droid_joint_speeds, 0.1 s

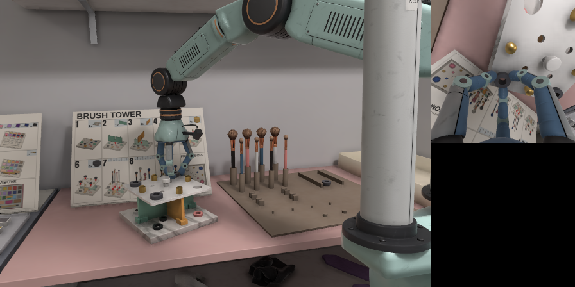R joints -37 60 56 -3 61 -67, 528 399 107, -1 0 -100, -25 97 0, 24, tips 0 -22 146, 18 9 146, -16 9 146. Torso joints 313. Base. Camera -365 461 369, 96 -20 -20, -21 -98 -2

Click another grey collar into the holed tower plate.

[0.00, 0.00, 0.00, 0.00, 0.00, 0.00, 0.80, 0.000, -0.016, 0.001, 0.014, 0.012, 0.001, -0.013, 0.012, 0.001, 0.000, 0.000, 0.000, 0.00]
